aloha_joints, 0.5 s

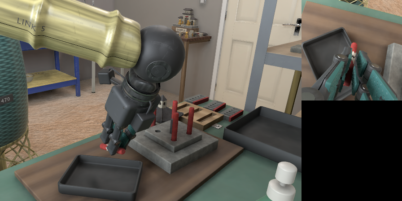R joints 126 26 49 85 -29 -89 57, 734 -103 108, -47 17 -87, 33 94 0, 12. Torso joints 514. Camera 1028 -505 387, -44 83 -36, 87 48 5
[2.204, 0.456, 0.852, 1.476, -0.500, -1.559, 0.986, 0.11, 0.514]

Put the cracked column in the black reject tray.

[2.085, 0.467, 0.860, 1.362, -0.382, -1.729, 0.931, 0.00, 0.514]
